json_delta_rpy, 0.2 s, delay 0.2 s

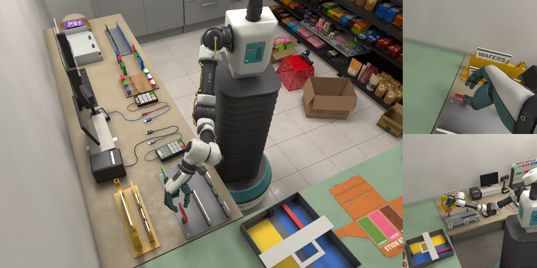R 641 -436 138, 46 7 -89, 16 -99 0, 22, tips 15 28 124, 24 65 125, 7 65 125, -10 40 66, -22 39 60. Base. Camera 1164 -460 1139, -64 13 -75, 19 98 0

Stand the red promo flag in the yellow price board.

{"arm": {"position": {"x": -0.6, "y": 4.0, "z": -15.3}, "grip": 0.14, "thumb": {"thumb_x": -0.1, "thumb_y": 4.1, "thumb_z": 0.0}, "index": {"index_x": 0.0, "index_y": -5.1, "index_z": 0.0}, "middle": {"middle_x": 0.0, "middle_y": -5.1, "middle_z": 0.0}}}
